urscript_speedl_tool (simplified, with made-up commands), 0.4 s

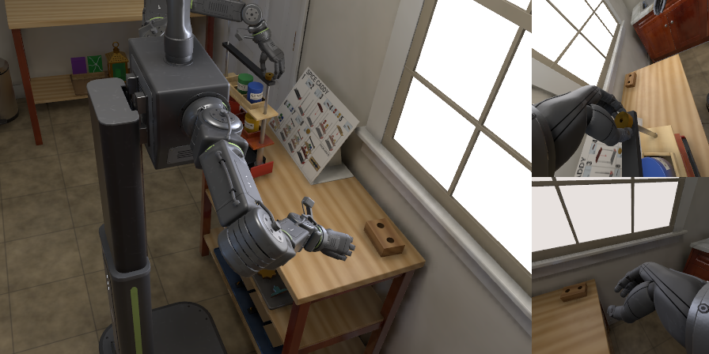R 283 938 924, 20 71 68, 96 0 -28, 24, tips 13 21 104, 18 58 106, 3 58 105, -11 58 103, -23 60 91. L 98 820 1543, -1 100 1, -85 -1 53, 22, tips 13 -23 104, 18 -58 106, 3 -57 105, -11 -51 102, -23 -53 92. Base. Camera 1240, 7 63 77, 99 -11 0

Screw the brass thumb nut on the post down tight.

right: speedl(in_tool([0.000, 0.001, 0.001, 0.00, 0.00, 0.00]), a=5)
right: rq_move(179)
right: set_thumb([0.000, 0.000, 0.000])
right: set_index([0.000, 0.000, 0.000])
right: set_middle([0.000, 0.000, 0.000])
right: set_ring([0.000, 0.000, 0.000])
right: set_little([0.000, 0.000, 0.000])
left: speedl(in_tool([-0.002, -0.001, -0.002, 0.00, 0.01, 1.32]), a=5)
left: rq_move(231)
left: set_thumb([0.000, 0.000, 0.000])
left: set_index([0.000, 0.000, 0.000])
left: set_middle([0.000, 0.000, 0.000])
left: set_ring([0.000, 0.000, 0.000])
left: set_little([0.000, 0.000, 0.000])
set_base([0.000, 0.000, 0.000])
